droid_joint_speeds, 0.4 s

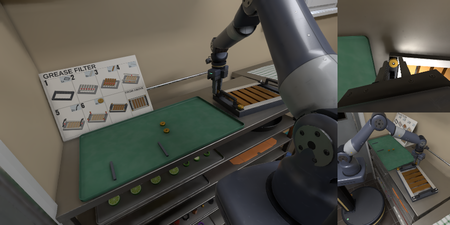R joints 5 57 57 0 66 -36, 643 -49 55, 0 0 -100, 51 -86 0, 29. Torso joints 532. Base. Camera -83 298 417, 85 -9 -52, -17 -98 -10

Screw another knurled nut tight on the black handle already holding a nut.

[0.00, 0.01, -0.02, 0.01, 0.03, -2.11, 0.73, 0.000, 0.000, 0.000, 0.000]
